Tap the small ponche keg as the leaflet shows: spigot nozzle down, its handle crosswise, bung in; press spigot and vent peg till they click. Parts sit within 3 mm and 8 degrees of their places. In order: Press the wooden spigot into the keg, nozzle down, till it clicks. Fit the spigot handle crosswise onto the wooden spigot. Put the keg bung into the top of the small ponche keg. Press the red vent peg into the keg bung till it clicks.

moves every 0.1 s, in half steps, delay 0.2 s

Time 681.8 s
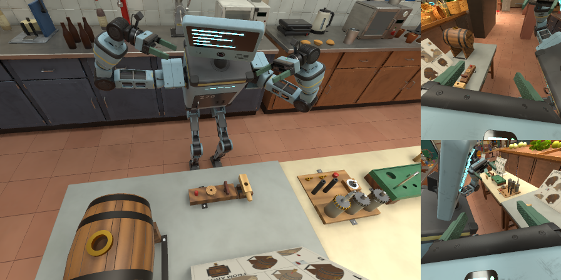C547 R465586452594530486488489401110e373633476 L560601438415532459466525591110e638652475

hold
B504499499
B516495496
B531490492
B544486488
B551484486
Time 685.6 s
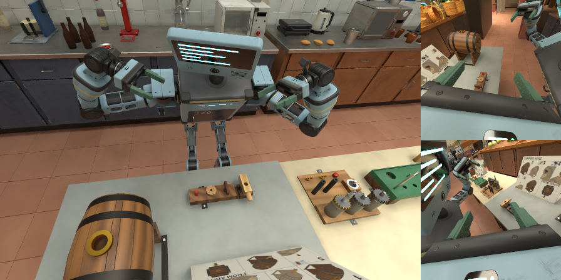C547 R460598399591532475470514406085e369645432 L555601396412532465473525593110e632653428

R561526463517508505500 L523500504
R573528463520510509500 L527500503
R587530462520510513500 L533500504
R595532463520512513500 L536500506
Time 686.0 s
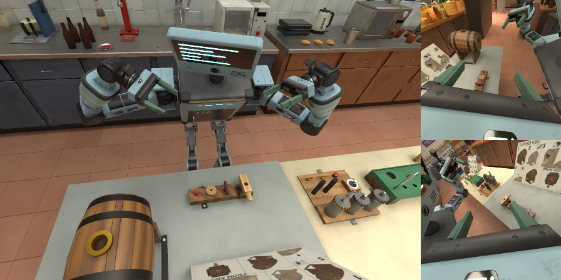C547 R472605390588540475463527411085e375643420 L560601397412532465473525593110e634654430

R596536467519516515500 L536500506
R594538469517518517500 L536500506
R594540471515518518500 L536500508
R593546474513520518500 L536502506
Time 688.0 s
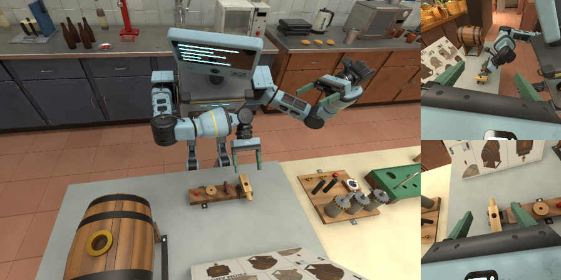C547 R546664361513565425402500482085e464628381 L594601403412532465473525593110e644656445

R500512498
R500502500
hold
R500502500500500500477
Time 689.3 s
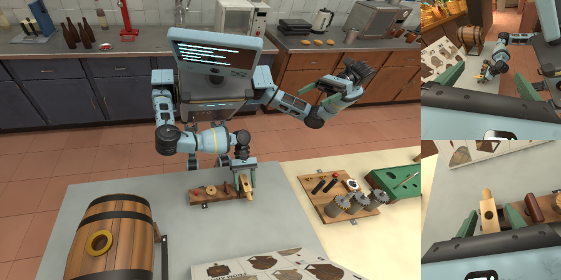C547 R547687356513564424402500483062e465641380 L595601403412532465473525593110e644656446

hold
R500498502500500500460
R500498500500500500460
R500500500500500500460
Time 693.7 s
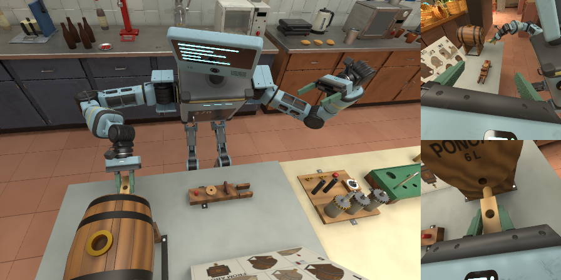C547 R432666335513564424401500483032e370639431 L595601403412532465473525593110e644656446

R508498476
R506500475
R503500473
R504500475e509492480
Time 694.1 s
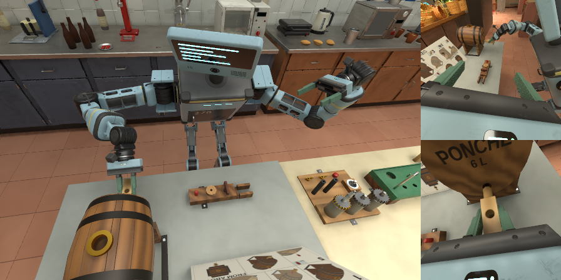C547 R435666331513564424401500483032e372639426 L595601403412532465473525593110e644656446

R503500485
R501498494
hold
hold
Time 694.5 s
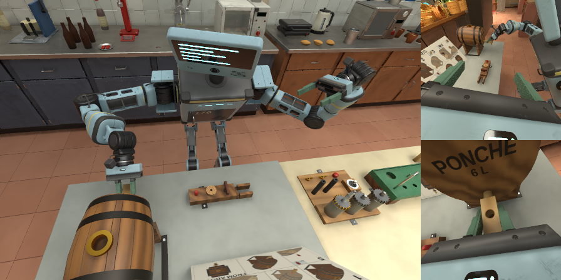C547 R436666327513564424401500483032e374637422 L595601403412532465473525593110e644656446

R501500494
R503500485
R503500481
R502500479
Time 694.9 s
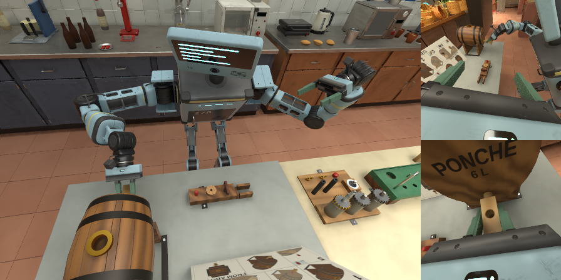C547 R436666325513564424401500483032e374638422 L595601403412532465473525593110e644656446

R503500483
R502500486
R503498483
R503500481
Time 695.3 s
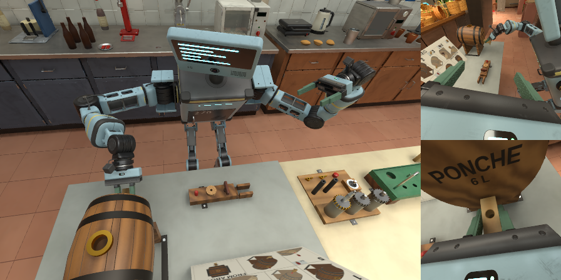C547 R436666322513564425401500483032e375637419 L595601403412532465473525593110e644656446

R503500481498500500500
R503500481
hold
hold
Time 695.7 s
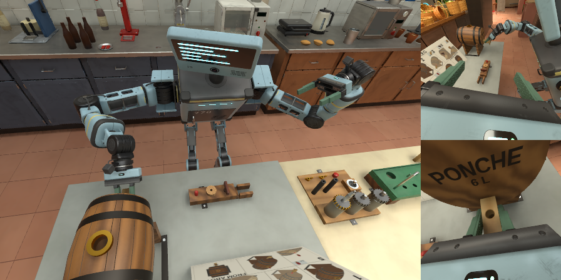C547 R436666322513565425402500483032e376637418 L595600404412532465473525593110e644656446

R502500487
R501500494
R500500500
R501500504
R501500504
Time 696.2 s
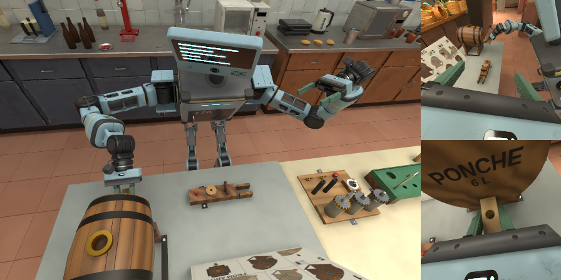C547 R436666322513565425402500482032e376637419 L595601403412532465473525593110e644656446

hold
hold
R501500506500500500524
hold
hold
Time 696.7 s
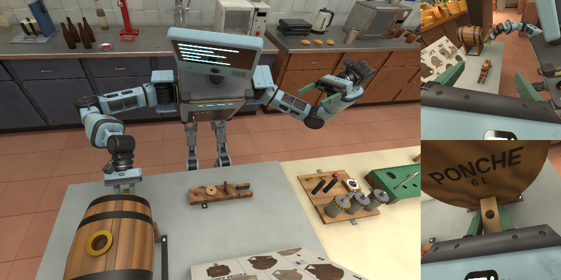C547 R436666322513565425402500482032e376637419 L595601403412532465473525593110e644656446

hold
hold
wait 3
R498478511500500500526
R498454521
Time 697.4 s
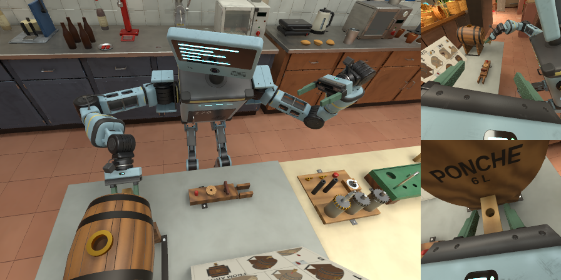C547 R436666323513565425402500482056e375637419 L595601403412532465473525593110e644656446

R510440533500492500500
R528442542500484500500
R552464540500474500500
R569490533500466500500e504492499
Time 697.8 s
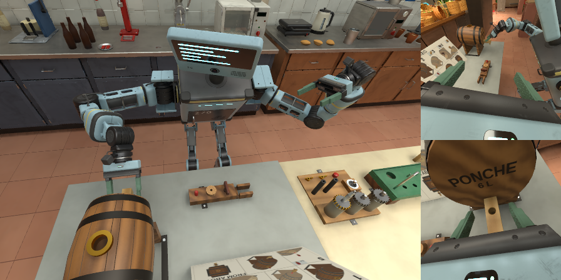C547 R437658327515565425402500480082e374636421 L595601403412532465473525593110e644656446

R578506529500462498500e505492493
R580508531500460498500
R580508531500462500500
R578510529500462500500
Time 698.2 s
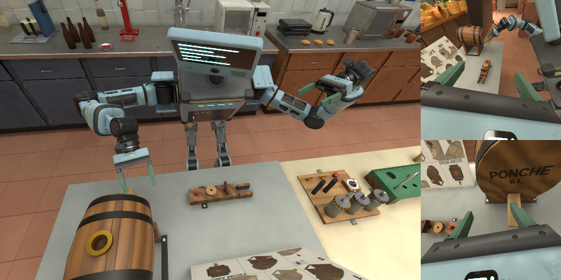C547 R450654335532564430409500458082e374634422 L595601403412532465473525593110e644656446

R578512527500462500500
R577512525500462500500
R577512525500460498500
R577516523500460498500e524498465
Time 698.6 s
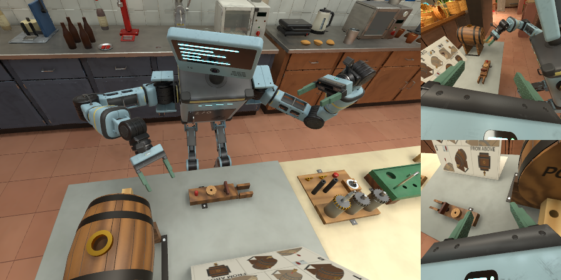C547 R467656341550564442424500434082e377634417 L595601403412532465473525593110e644656446

R574518519500462500500e528496463
R574518519500462500500
R574522519500462500500
R576524515500462500500
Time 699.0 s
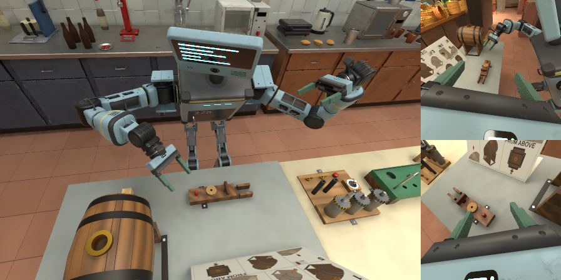C547 R484659346565564459447500415082e383634409 L595601403412532465473525593110e644656446

R575524513500462500500
R573524513500464498500
R573526513500462498500e555514456
R571526514500462500500e563518454
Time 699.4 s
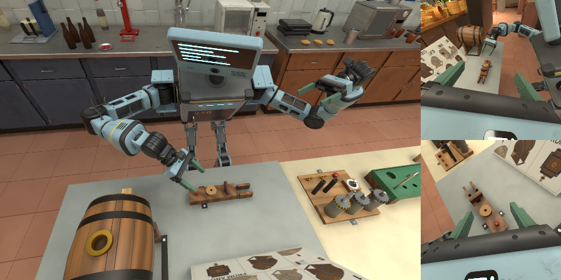C547 R500664350574564479473500404082e392637399 L595601403412532465473525593110e644656446

R571526514498464500500e569524455
R567526513500466500500e566526462
R552518509500472500500
R536512508500480500500
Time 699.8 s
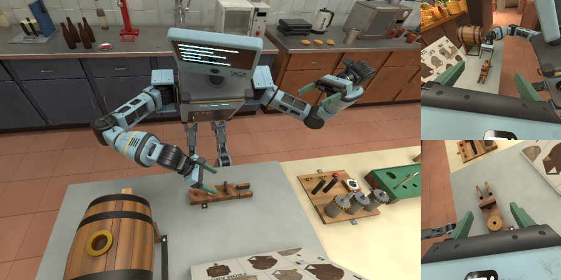C547 R516670353577564500501500400082e406642389 L595601403412532465473525593110e644656445

R519506505500490500500
hold
hold
hold
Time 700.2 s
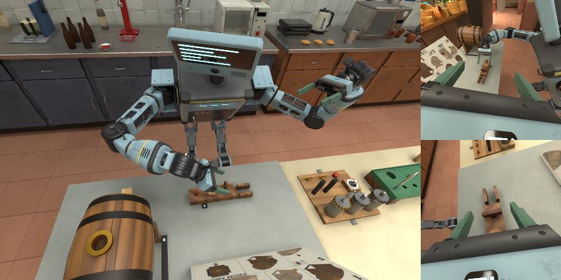C547 R524672355576564513517500401082e415645385 L595601403412532465473525593110e644656445

R510516500
R521532502
R525546504
R523548504
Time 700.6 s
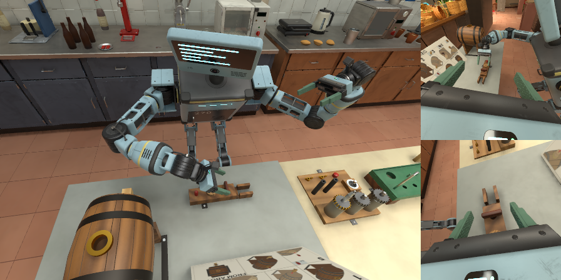C547 R525675355576564513517500401082e416645385 L595601403412532465473525593110e644656445

R515544503
R506536501
R502520500
hold
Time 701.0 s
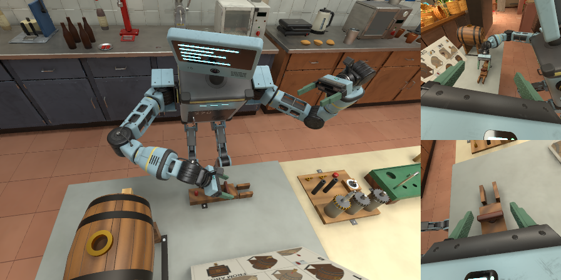C547 R529684355576564513517500401082e419650384 L595601403412532465473525593110e644656445

hold
hold
R500500500500500500460
R500500500500500500460
R500500500500500500460
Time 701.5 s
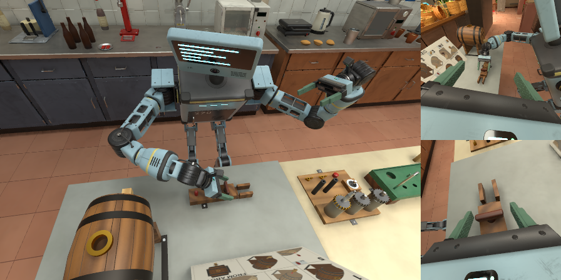C547 R530686355576564513516500401081e419651384 L595601403412532465473525593110e644656445

R500500498498500500460
R499500496498500500490
R499500496500500500490
R499500496500500500490
hold
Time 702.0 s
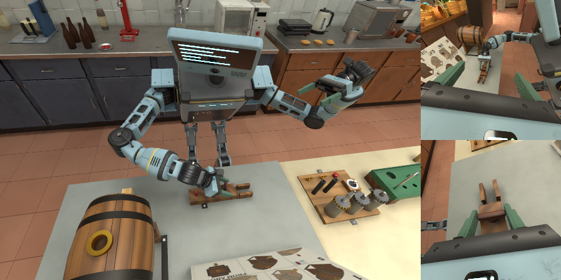C547 R530686356575564513517500401057e419651384 L595601403412532465473525593110e644656445

hold
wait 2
R499478496
R499456496
R497438496498502498500
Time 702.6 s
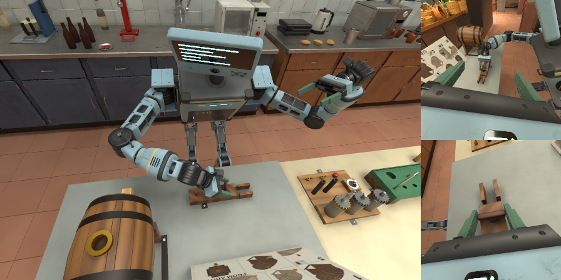C547 R530685356575564513517500401057e419651384 L595601403412532465473525593110e644656445

R493432495498504498500e490462502
R479432494500510500500e481454505
R464434490500518500500
R444444483500528500500
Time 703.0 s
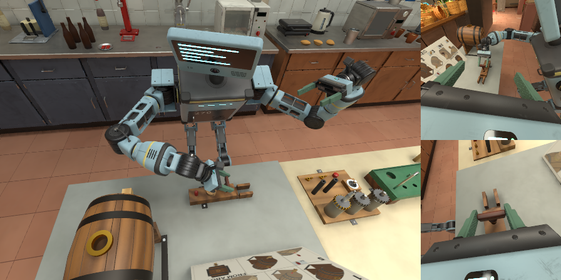C547 R529672355576564511515499401057e418646384 L595601403412532465473525593110e644656445

R431454480500536500500
R426464481500538500500
R425466479500538500500
R423468479500536500500
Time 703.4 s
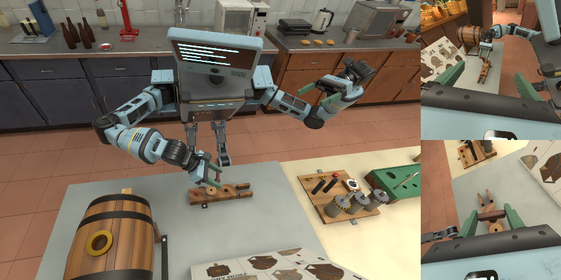C547 R516661352576564494492499400057e408637389 L595601403412532465473525593110e644656446

R423468479500536500500
R423470479500538500500e451476545
R423470479500538500500e457474544
R423470477500538500500
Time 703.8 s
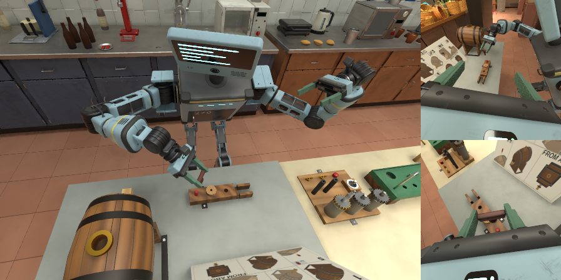C547 R500654347572564473465499406057e395632398 L595601403412532465473525593110e644656446

R421476475502538500500
R421480475502538500500
R420480473500538500500
R420484471500538502500
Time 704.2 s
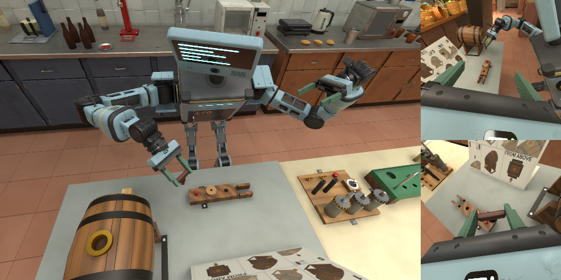C547 R483649342562564454440500420057e386629407 L595601403412532465473525593110e644656446

R420488469500538502500
R417492468500538500500
R417494468500538500500e486496523
R417498466500538500500
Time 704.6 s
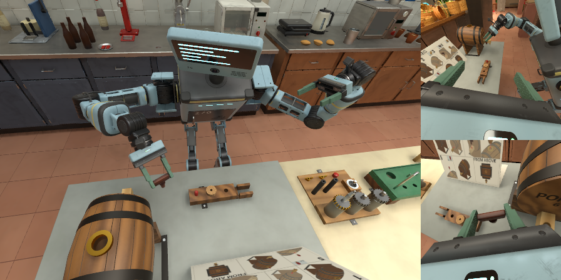C547 R465646336546564438420500440057e380629413 L595601403412532465473525593110e644656446

R416500464500540500500
R418504464500538500500
R421504467500536500500
R437502475500528500500
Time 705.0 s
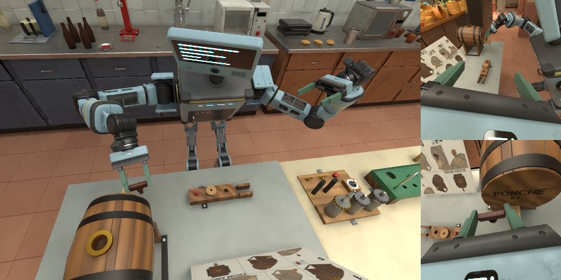C547 R447645328527564428406501466057e377630417 L595601403412532465473525593110e644656446

R456502481500520502500
R478502490500512502500
hold
R500500500
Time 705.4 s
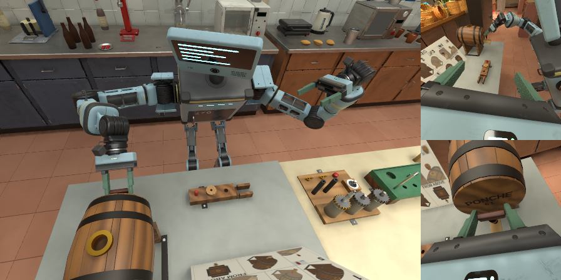C547 R435646323513564424401500484057e377631418 L595601403412532465473525593110e644656446

hold
hold
R504498499502496500500
R506498499504494501500
R506496499505494503500
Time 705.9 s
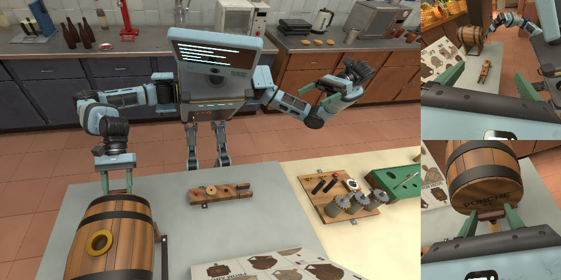C547 R435646323512564424401500484057e377631418 L595601403412532465473525593110e644656446

R504498501505496503500
hold
R500500500
hold
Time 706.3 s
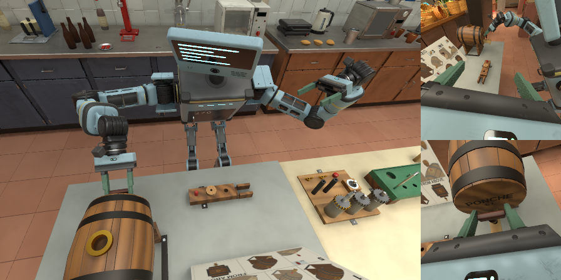C547 R436645323514567427402499481057e378630417 L595601403412532465473525593110e644656446

hold
R500512500
R498524498
R498528498
R500522500e497502505
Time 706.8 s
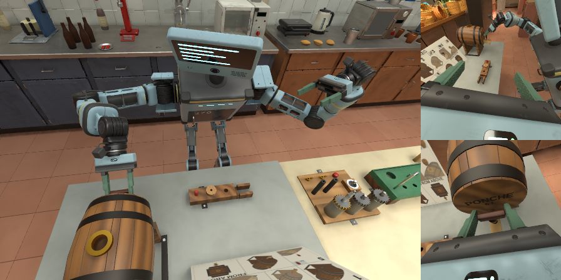C547 R436647323514567427402499481057e378630417 L595601403412532465473525593110e644656446

R500522502e499496504
R498524502e498504502
R498524502502498502500e500506500
R500522502
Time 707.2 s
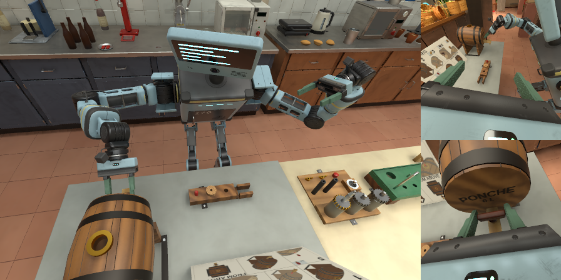C547 R436652322514567427402499481057e377631418 L595601403412532465473525593110e644656446

R498520502
R498518502
R498512502
hold
